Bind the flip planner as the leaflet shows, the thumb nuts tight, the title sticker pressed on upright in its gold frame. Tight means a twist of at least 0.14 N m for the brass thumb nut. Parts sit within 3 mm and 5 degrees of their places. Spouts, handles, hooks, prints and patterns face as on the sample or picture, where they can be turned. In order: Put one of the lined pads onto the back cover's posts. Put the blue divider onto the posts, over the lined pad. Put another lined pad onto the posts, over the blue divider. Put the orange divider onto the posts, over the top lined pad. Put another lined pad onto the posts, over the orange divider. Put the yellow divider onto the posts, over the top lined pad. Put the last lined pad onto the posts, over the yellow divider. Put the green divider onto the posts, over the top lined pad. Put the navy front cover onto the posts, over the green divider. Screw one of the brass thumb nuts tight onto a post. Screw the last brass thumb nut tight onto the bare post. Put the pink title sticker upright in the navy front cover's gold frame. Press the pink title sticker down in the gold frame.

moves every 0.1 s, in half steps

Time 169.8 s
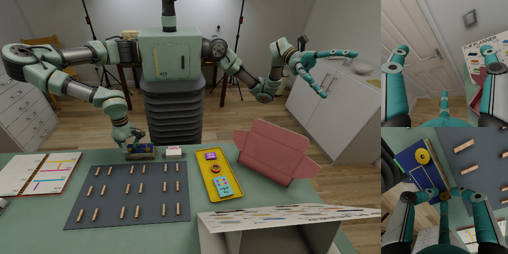C540 R433641379500600500425500434028t500478646i519512646m481510646e371549384 L609557382529507404405493471142t500582647i571459647m429459647e603617464

R498494502500392500500
R498496502500372500500
R498498502500368500500
R498498502500368500500
R498498502500368500500
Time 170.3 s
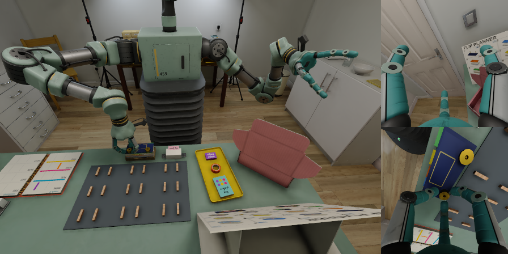C540 R433640379500600500509500400029t500478646i519511646m480511647e370551385 L609557382529507404405493471142t500582647i571459647m429459647e603617464

R498498502500368500500
R498498502500366500500
R498498502500368500500
R500498502500368500500
R500498502500368500500
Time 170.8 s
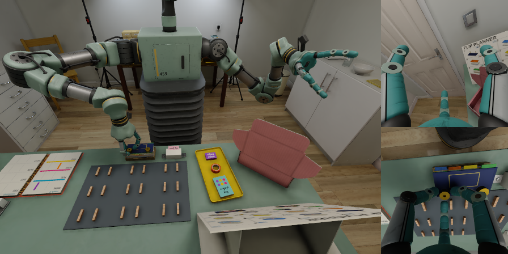C540 R433641379500600500591500458029t500478646i519511646m480511647e368555385 L609557382529507404405493471142t500582647i571459647m429459647e603617464

R500498500500366500500
R498498502500368500500
R498498502500368500500
R498498502500368500500
R498498502500366498500
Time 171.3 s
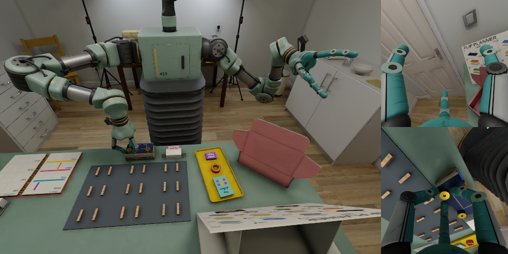C540 R433640379500600500582500557029t500478646i519511646m480511647e367558386 L609557382529507404405493471142t500582647i571459647m429459647e603617464

R498498502500368498500
R498498502500368500500
R500498502498368500500
R500498502498368500500
R500498502500368500500
